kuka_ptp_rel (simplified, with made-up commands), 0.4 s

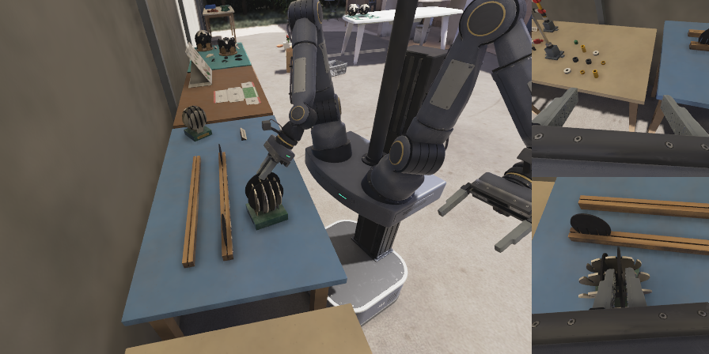R joints -48 25 -10 129 96 -39 114, 424 -64 176, 65 -9 -75, -14 -99 0, 13. L joints 59 -16 -42 131 54 74 35, 190 430 247, 88 -6 -47, -13 -98 -13, 110. Torso joints 483. Base. Camera 717 562 694, -35 -71 -61, -87 49 -7

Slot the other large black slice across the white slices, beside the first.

R: PTP_REL {A1 -0.10, A2 -2.28, A3 0.83, A4 -1.01, A5 4.02, A6 -1.37, A7 -4.84}
